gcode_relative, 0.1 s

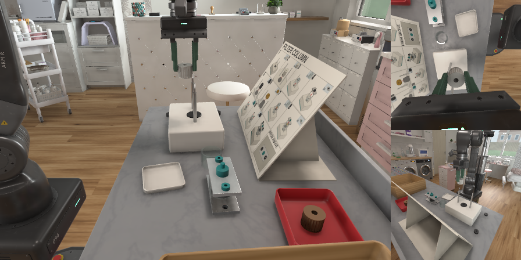R 501 163 244, 0 -1 -100, -100 -9 0, 38. Base. Camera 547 -520 413, -3 88 -47, 100 2 -2

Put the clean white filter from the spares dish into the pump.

G91 G1 X4.7 Y13.4 Z-3.1 A0.0 B0.0 C0.0 S28.0
